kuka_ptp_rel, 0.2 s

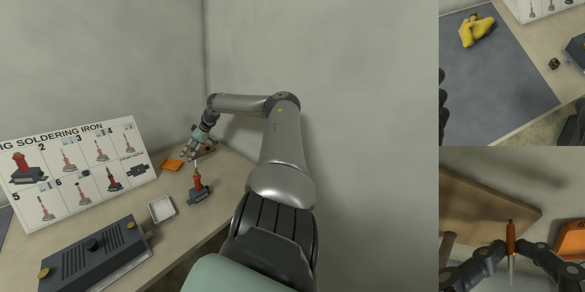R joints 2 106 -15 78 -51 24 -8, 503 -695 55, 47 4 -88, -11 99 -1, 6, tips 0 -13 145, 23 98 133, 0 10 146, -23 96 135. L joints 88 66 -47 103 -82 21 168, 568 255 268, 42 -62 -67, -84 -53 -4, 126, tips 0 76 145, 23 -74 147, 0 -74 147, -23 -74 147. Torso joints 540. Base. Head -67 31. Camera 89 -84 510, 34 -79 -52, -92 -40 0

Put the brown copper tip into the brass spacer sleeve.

R: PTP_REL {A1 2.33, A2 1.45, A3 -0.69, A4 0.87, A5 -1.54, A6 0.81, A7 0.49}
R: GRIP(0.0)
R: SET_index({index_x 0.0, index_y -4.5, index_z 3.7})
R: SET_ring({ring_x 0.0, ring_y -3.5, ring_z 2.5})
